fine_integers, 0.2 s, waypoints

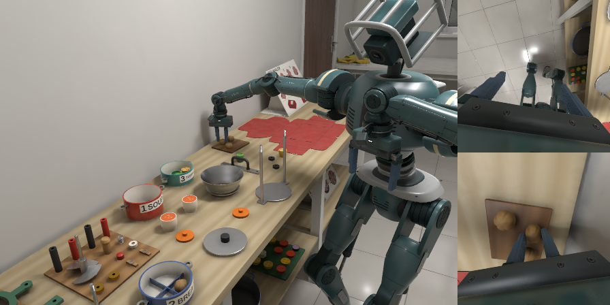R 178 -800 838, 0 0 -100, 64 -77 -1, 31. L 314 161 1061, 0 0 -100, 0 -100 0, 110. Base. Camera 1077 686 1526, -49 -78 -40, -83 55 -5
17761,-79999,83760,-29521,-10577,42,3131,31384,16093,106100,31410,22,3,11000,0,0,0

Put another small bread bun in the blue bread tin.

18439,-78929,86626,-29509,-10632,15,2995,31372,16106,106104,31409,22,5,11000,-20,-13,-1
